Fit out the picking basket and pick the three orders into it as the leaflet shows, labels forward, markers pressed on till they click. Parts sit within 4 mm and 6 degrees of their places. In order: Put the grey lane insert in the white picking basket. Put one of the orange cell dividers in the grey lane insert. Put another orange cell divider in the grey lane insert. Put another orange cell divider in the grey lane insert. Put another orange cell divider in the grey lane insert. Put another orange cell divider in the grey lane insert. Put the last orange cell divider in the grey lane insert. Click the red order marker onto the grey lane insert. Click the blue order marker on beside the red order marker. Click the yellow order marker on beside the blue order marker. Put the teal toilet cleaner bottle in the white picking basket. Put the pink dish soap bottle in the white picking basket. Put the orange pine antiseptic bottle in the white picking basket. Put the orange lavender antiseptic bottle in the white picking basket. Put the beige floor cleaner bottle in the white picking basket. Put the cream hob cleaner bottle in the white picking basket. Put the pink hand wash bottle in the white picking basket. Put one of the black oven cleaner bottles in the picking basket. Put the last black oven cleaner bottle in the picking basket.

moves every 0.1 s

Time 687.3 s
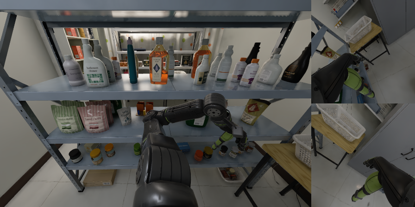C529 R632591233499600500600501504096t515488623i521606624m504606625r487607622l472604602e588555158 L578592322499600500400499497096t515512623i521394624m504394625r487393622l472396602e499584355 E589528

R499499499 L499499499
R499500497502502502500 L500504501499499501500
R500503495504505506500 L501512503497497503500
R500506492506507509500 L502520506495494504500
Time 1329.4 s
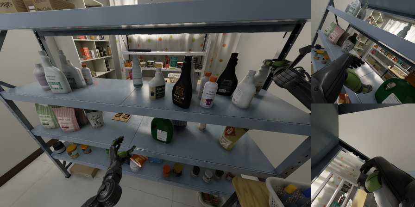C530 R660522401494490599600500506030t515526625i524570626m506570626r490540566l479539560e620550283 L464617343547522585584519449071t515496624i521410625m504410625r488410622l473412609e410628237 E493530

Rt501505498i499496499m500496498r500500498l500500498
Rt501511496i499491498m499491497r500500497l501500497
Rt501515496i499490497m499491497r500500497
Rt501517495i499489497m499489497r500500497l501501497
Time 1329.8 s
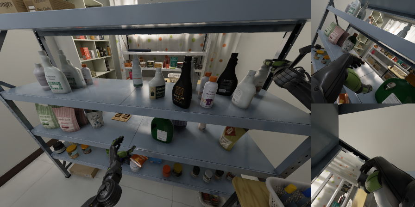C530 R660522401494490599600500506027t515527624i524569625m506569625r490540563l479539557e620550283 L464617343547522585584519449071t515496624i521410625m504410625r488410622l473412609e410628237 E493530

Rm500490497r500500497
R499495498r500500497l500500498
R499488498r500500497l500500498
R498485498l500500498
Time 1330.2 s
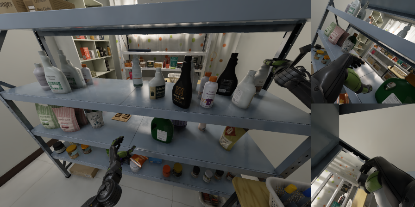C530 R660520401494490599600500506027t514527624i524568625m506568625r490540560l479540554e620549283 L464617343547522585584519449071t515496624i521410625m504410625r488410622l473412609e410628237 E493530

R498489497t504517495r500501497l500501498
R498494497
hold
Rt505518495i499492498r499501499l500501499
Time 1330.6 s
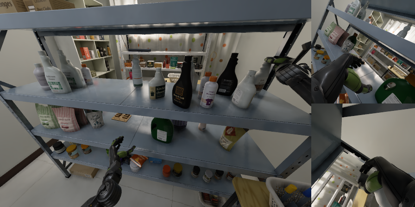C530 R660518401494490599600500506027t513526624i524567625m506568625r490541557l479541552e619549283 L464617343547522585584519449071t515496624i521410625m504410625r488410622l473412609e410628237 E493530

hold
hold
R498496497t505518495r500502499
hold
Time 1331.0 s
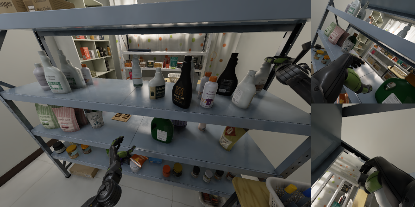C530 R660518401494490599600500506027t514526624i524567625m506568625r490542556l478542551e619549283 L464617343547522585584519449071t515496624i521410625m504410625r488410622l473412609e410628237 E493530

hold
hold
hold
hold
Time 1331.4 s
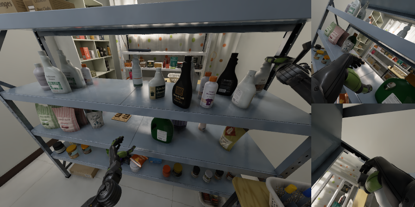C530 R660518401494490599600500506027t514526624i524567625m506568625r490543556l478542551e619548283 L464617343547522585584519449071t515496624i521410625m504410625r488410622l473412609e410628237 E493530

hold
hold
hold
R497497495
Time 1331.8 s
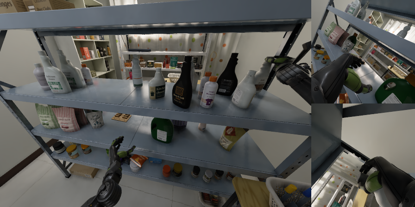C530 R660518401494490599600500506027t514526624i524567625m506568625r490543556l478542551e619549283 L464617343547522585584519449071t515496624i521410625m504410625r488410622l473412609e410628237 E493530

R497497491500501500500t506518495
R497497487500503500500
R497497485501503500500
R496497481501504500500
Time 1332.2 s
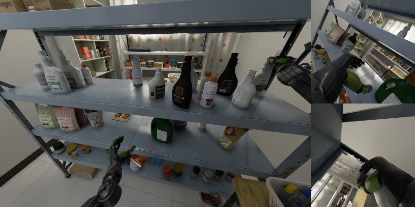C530 R659518397497490599600500503027t515526624i524567625m506568625r490543556l478542551e623550279 L464617343547522585584519449071t515496624i521410625m504410625r488410622l473412609e410628237 E493530

R495496477500505500500
R495496473500505500500
R494497471501506500500
R493497470501507500500
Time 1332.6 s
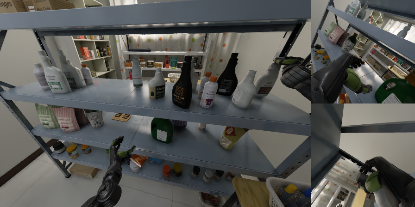C530 R658518386506490599600500494027t515526624i524567625m506568625r490543556l478542551e627553271 L464617343547522585584519449071t515496624i521410625m504410625r488410622l473412609e410628237 E493530

R492497470500508501500
R491497470500508500500
R490497470501508500500
R489497470501509501500
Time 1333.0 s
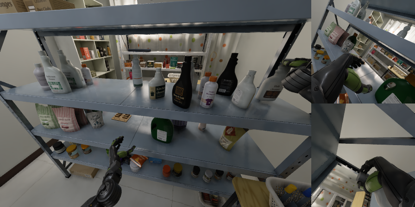C530 R655518373518489598598500482027t515526624i524567625m506568625r490543556l478542551e631554263 L464617343547522585584519449071t515496624i521410625m504410625r488410622l473412609e410628237 E493530

R488497471501510501500
R488497473501510500500
R488498473500510500500
R488499475500509501500
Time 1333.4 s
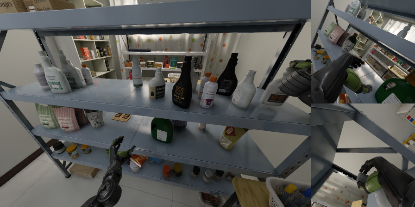C530 R651518361533489594594501467027t515526624i524567625m506568625r490543556l478542551e632555260 L464617343547522585584519449071t515496624i521410625m504410625r488410622l473412609e410628237 E493530

R489499478501508501500
R490500481501507500500
R492500484501506500500
R494500487500505500500
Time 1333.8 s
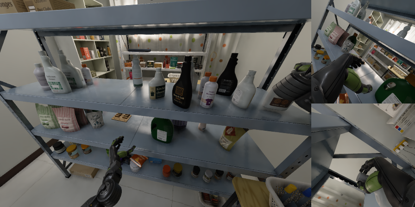C530 R648519352543489590590502457027t515526624i524567625m506568625r490543556l478542551e632556259 L464617343547522585584519449071t515496624i521410625m504410625r488410622l473412609e410628237 E493530

R495500490500504500500
R496500494
R497499497
hold
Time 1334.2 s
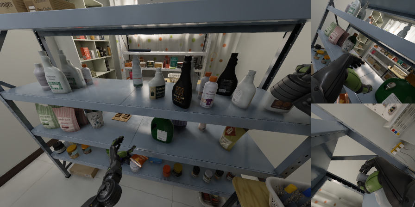C530 R647520350546489588589502454027t515526624i524567625m506568625r490543556l478542551e632556259 L464617343547522585584519449071t515496624i521410625m504410625r488410622l473412609e410628237 E493530

R499498498
hold
hold
R498498499501501500500
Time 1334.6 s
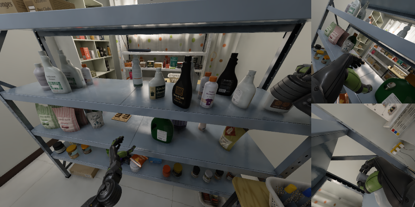C530 R647520350546489588589502454027t515526624i524567625m506568625r490543556l478542551e632556259 L464617343547522585584519449071t515496624i521410625m504410625r488410622l473412609e410628237 E493530

R498500499
R499502499
R499502498
R499502498
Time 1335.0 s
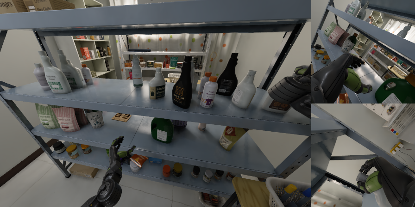C530 R647522350547488588588503453027t515526624i524567625m506568625r490543556l478542551e632556259 L464617343547522585584519449071t515496624i521410625m504410625r488410622l473412609e410628237 E493530

R499502499
R498503499
R498497499
hold
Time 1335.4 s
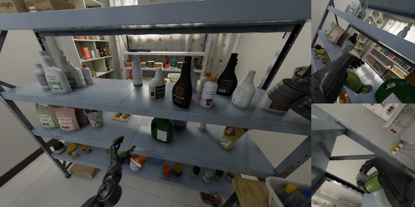C530 R647522350547488588588502453027t516526624i524567625m507568625r490543556l478542551e633556259 L464617344547522585584519449071t515496624i521410625m504410625r488410622l473412609e410628238 E493530

hold
hold
hold
hold
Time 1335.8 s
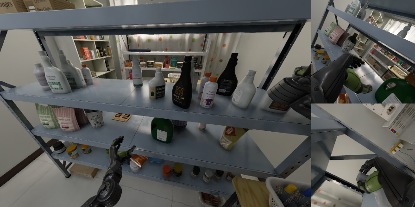C530 R647522350547488588588502453027t515526624i524567625m506568625r490543556l478542551e632556259 L464617343547522585584519449071t515496624i521410625m504410625r488410622l473412609e410628237 E493530

R498498498t503513497i499494499m499494498
Rt501504500i500498500m500498500
Rt500499500i500501500m500501500
Rt500497500i500503500m500503500
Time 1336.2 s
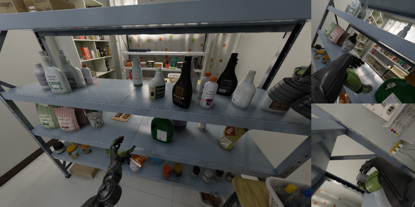C530 R647522350547488588588503453029t515525624i524568625m506569625r490543556l478542551e632556259 L464617343547522585584519449071t515496624i521410625m504410625r488410622l473412609e410628237 E493530

Rt501495500i500505500m500505500
Rt501487500i500513500m500514500r500500503l500498504
Rt500489500i500511500m500511500r500497506l500499503
Rm500507500r500499504l501498504
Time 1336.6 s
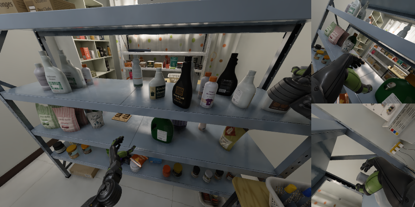C530 R647522350547488588588503453051t516515624i524580625m506581625r490542559l478540554e633556259 L464617344547522585584519449071t515496624i521410625m504410625r488410622l473412609e411628237 E493530

Rm500501500r500498506l501499504
Rr500499505l501499504
R498499496r500498503l500500503 L499500498
R492499485r500500502 L500506492
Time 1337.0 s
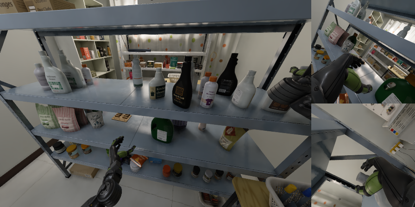C530 R647522349547488588588503453055t515512624i524582625m506582625r490540565l479539558e633556259 L464617343547522585584519449071t515496624i521410625m504410625r488410622l473412609e411628237 E493530

R485499473499500500500l500500501 L501512486
R481501466497499500500 L501516482500501500500
R481505467493498500500 L502517481
R486511477488496500500 L502515484
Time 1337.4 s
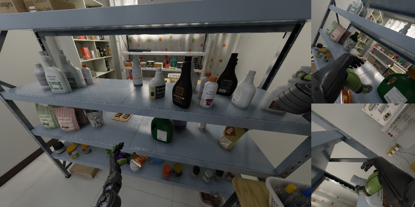C530 R640524337545493589589500455055t515512624i524582625m506582625r490540566l479539559e635557251 L465624337548522585583519448071t515496624i521410625m504410625r488410622l473412609e411629230 E493530

R490517487484494500500 L501512489
R492519491483494500500 L500506494
R492519492482494500500
R491519492482494500500
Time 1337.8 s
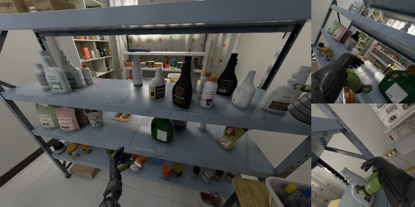C530 R636533332537516591593490464055t515512624i524582625m506582625r490540566l479539559e635558243 L466627334548522585583519448071t515496624i521410625m504410625r488410622l473412609e411629227 E493530

R490518491483494501500
R491518491482494501500
R492518492482494500500
R492519492483494500500
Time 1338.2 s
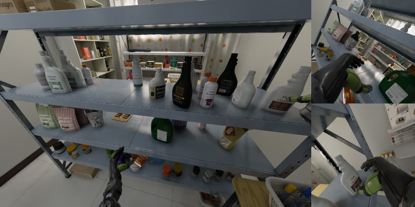C530 R632543329529541587596482477055t515512624i524582625m506582625r490540566l479539559e636559238 L465627334548522585583519448071t515496624i521410625m504410625r488410622l473412609e411629227 E493530

R491519492483494500500
R491519492482494500500
R491519493482494500500
R491519493482494500500
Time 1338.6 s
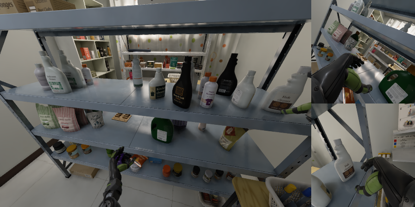C530 R628553325521562575597478491055t515512624i524582625m506582625r490540566l479539559e636559236 L465627334548522585583519448071t515496624i521410625m504410625r488410622l473412609e411629227 E493530

R491520493482494500500
R491520493483494500500e501502502
R491519493483494500500 Le497499502
R491519494482494501500
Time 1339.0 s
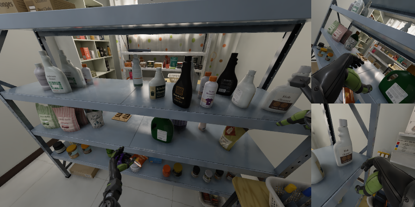C530 R624562321515580558597477506055t515512624i524582625m506582625r490540566l479539559e636559236 L466627334548522585583519448071t515496624i521410625m504410625r488410622l473412609e410629228 E493530

R491520494482494501500
R491521494482494500500
R491520493483494500500
R491520494483494500500
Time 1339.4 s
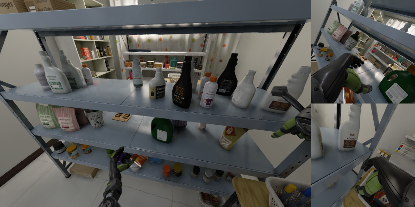C530 R621573317510593535596481521055t515512624i524582625m506582625r490540566l479539559e636558238 L465627334548522585583519448071t515496624i521410625m504410625r488410622l473412609e410629228 E493530

R491520494482494500500
R490520494482494500500
R491520494483494500500
R491519495485494500500
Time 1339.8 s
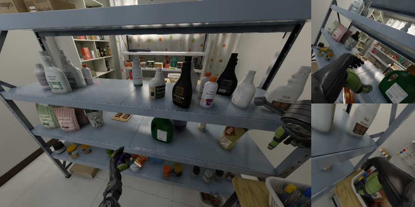C530 R617582314508599510593489534055t515512624i524582625m506582625r490540566l479539559e636557243 L466627334548522585583519448071t515496624i521410625m504410625r488410622l473412609e410629228 E493530

R492517495486495500500e499493508 Le500500499
R494512496489497500500e499493506
R496507497e499495503
R498501499
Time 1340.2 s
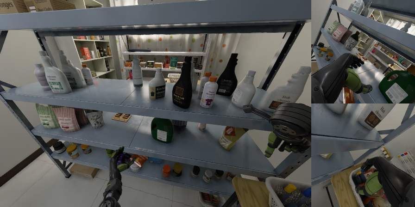C530 R615588311508600495591494540055t515512624i524582625m506582625r490540566l479539559e635556246 L465627334548522585583519448071t515496624i521410625m504410625r488410622l473412609e411629227 E493530

hold
hold
R499499499500499500500
hold
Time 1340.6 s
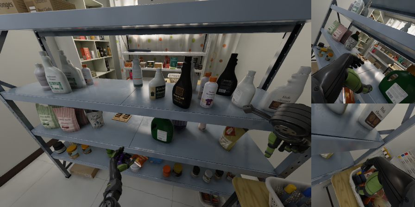C530 R615588311508600495591494541055t515512624i524582625m506582625r490540566l479539559e635555245 L466627334548522585583519448071t515496624i521410625m504410625r488410622l473412609e411629227 E493530

R497503498497499500500
R496508497494498500500e499498505 Le500501500
R495510497492498500500e499496505
R495510497491497500500e499496507 Le501499499
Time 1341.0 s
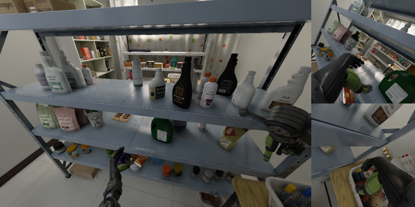C530 R614592310508599486590498544055t515512624i524582625m506582625r490540566l479539559e635555247 L465627334548522585583519448071t515496624i521410625m504410625r488410622l473412609e411629227 E493530

R494511496492497500500e498498505
R493514494493498501500e498502505
R493514494494498501500e498502504
R493515494494498501500e499503504
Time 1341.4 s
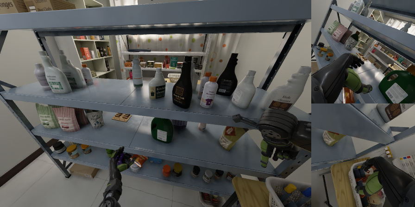C530 R611598308508597476588504547055t515512624i524582625m506582625r490540566l479539559e635555250 L466627334548522585583519448071t515496624i521410625m504410625r488410622l473412609e411629227 E493530

R493515495494498501500e499504504
R490523492494498502500e499500503 Le501499499
R486536486494498503500
R483543481496499504500
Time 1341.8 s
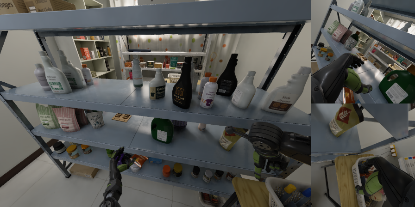C530 R606612303505594467587512549055t515512624i524582625m506582625r490540566l479539559e635556251 L466628334548522585583519448071t515496624i521410625m504410625r488410622l473412609e411629227 E493530

R482544480500500505500
R482545480502501506500
R482545480503502506500
R483545480504502506500
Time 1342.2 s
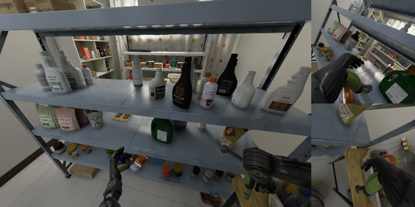C530 R598632294497595470586518547055t515512624i524582625m506582625r490540566l479539559e635556251 L466627334548522585583519448071t515496624i521410625m504410625r488410622l473412609e411629227 E493530

R483545479504502506500
R483544479504502506500
R482545479505502506500
R482545480505503506500
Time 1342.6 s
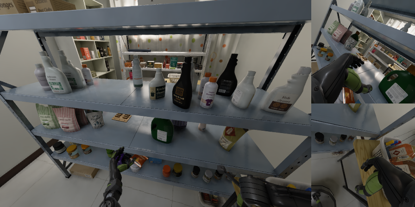C530 R591653285487596477586523546055t515512624i524582625m506582625r490540566l479539559e634565250 L466627334548522585583519448071t515496624i521410625m504410625r488410622l473412609e411629227 E493530

R483545480504503506500
R483545479504502506500
R483545479504502505500
R482545479504502505500
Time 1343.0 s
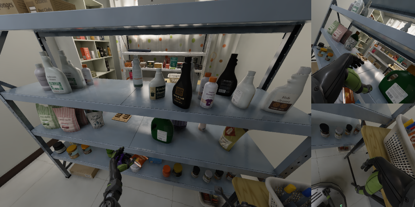C530 R583673277477596483585528544055t515512624i524582625m506582625r490540566l479539559e632580246 L466627334548522585583519448071t515496624i521410625m504410625r488410622l473412609e411629227 E493530

R482544480504502506500
R483545479504502506500
R483545480504503505500
R483545479504503506500
